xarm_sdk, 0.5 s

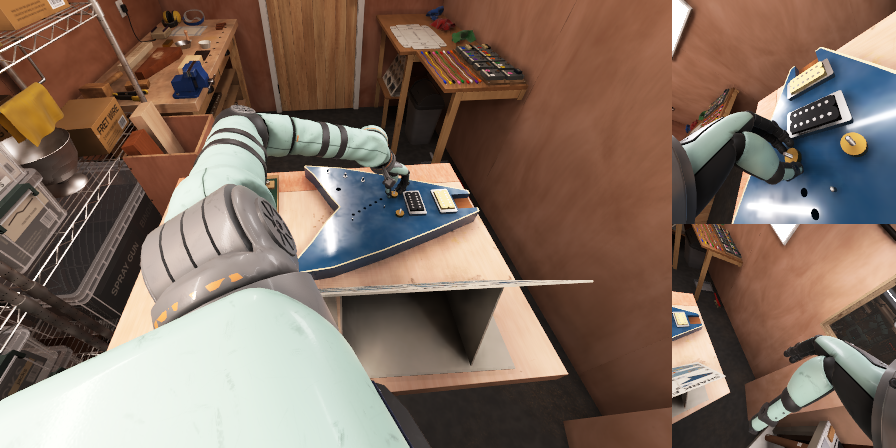R 342 37 573, 0 0 -100, 100 0 0, 81, tips 13 -10 103, 18 89 104, 3 90 105. L 469 508 57, -1 -1 -100, -100 -8 1, 22, tips 13 -22 105, 20 -56 105, 5 -57 106. Base. Head 60 49. Camera 32 71 605, 32 57 -75, 87 -50 0
right.set_servo_cartesian([341.8, 37.3, 573.2, -179.9, 0.0, 90.1])
right.set_gripper_position(850)
right.move_thumb(12.6, -10.3, 103.3)
right.move_index(17.8, 89.0, 104.3)
right.move_middle(3.4, 89.6, 105.3)
left.set_servo_cartesian([468.7, 507.5, 57.0, 179.2, -0.5, -85.2])
left.set_gripper_position(232)
left.move_thumb(13.5, -22.0, 104.7)
left.move_index(20.2, -56.4, 105.2)
left.move_middle(5.2, -56.7, 105.6)
base.move(0.0, 0.0, 0.0)
head.move(60.3, 48.7)

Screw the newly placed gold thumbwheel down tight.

right.set_servo_cartesian([341.0, 37.6, 573.4, -179.9, 0.0, 90.1])
left.set_servo_cartesian([469.0, 508.4, 57.9, 179.5, -0.1, -32.1])
left.set_gripper_position(243)
left.move_thumb(12.4, -21.7, 104.7)
left.move_index(20.2, -56.2, 105.2)
left.move_middle(5.2, -56.9, 105.6)
head.move(60.1, 48.6)
